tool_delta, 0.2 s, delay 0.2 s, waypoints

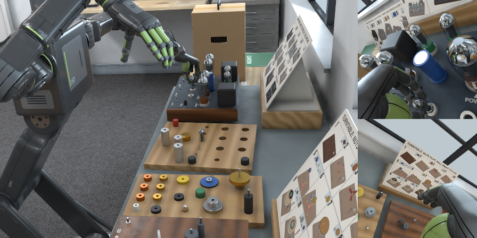R -94 282 940, 0 100 0, 92 0 -39, 96, tips 15 -12 123, 21 106 124, 4 106 125, -13 107 122, -28 104 102. L 12 625 1718, 2 100 0, -86 2 -52, 10, tips 13 -34 124, 25 -60 125, 4 -58 125, -10 -43 56, -22 -42 51. Base. Camera 735, -3 42 91, 100 7 0

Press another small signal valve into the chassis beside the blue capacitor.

R500500500500500500500 L500502510500500500490t504472488i497514494m501514493r500500500l501501500 B500500500
